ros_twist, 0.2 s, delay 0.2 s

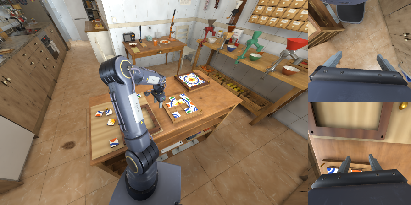R 62 -604 81, 0 -1 -100, 69 -72 0, 56. L 406 183 323, 0 0 -100, 0 100 0, 110. Base. Head -79 47. Camera -13 -79 667, 13 -67 -73, -98 -20 0

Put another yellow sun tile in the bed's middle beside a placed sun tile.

right_twist: {linear: {x: 0.240, y: 0.143, z: 0.001}, angular: {x: -0.01, y: -0.02, z: 0.66}}
right_gripper: {position: 0.056}
left_twist: {linear: {x: 0.000, y: 0.000, z: 0.000}, angular: {x: 0.00, y: 0.00, z: 0.00}}
left_gripper: {position: 0.110}
cmd_vel: {linear: {x: 0.000, y: 0.000}, angular: {z: 0.00}}
head: {pan: 0.00, tilt: 0.00}
